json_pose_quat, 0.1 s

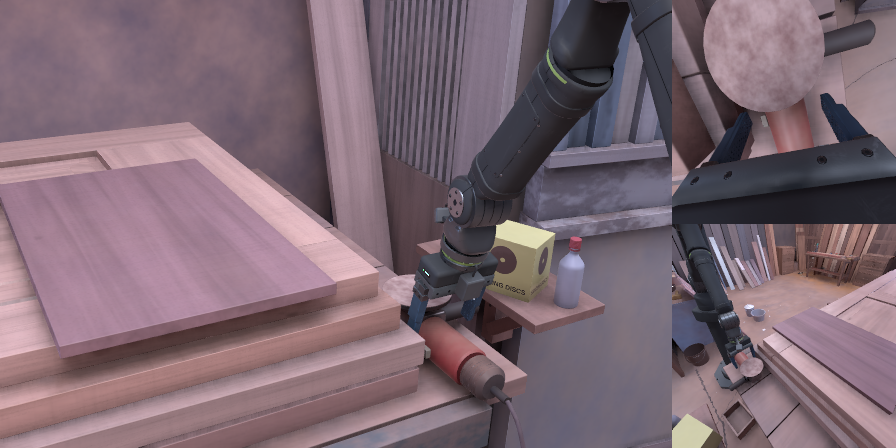R 435 362 71, 18 18 -97, 71 -71 0, 91. Camera -607 243 671, 88 25 -40, 28 -96 3
{"arm": {"position": [0.435, 0.362, 0.071], "rotation": [0.050, -0.917, -0.378, -0.119], "gripper": 0.091}}

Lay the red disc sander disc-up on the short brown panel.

{"arm": {"position": [0.441, 0.369, 0.040], "rotation": [0.050, -0.916, -0.378, -0.121]}}
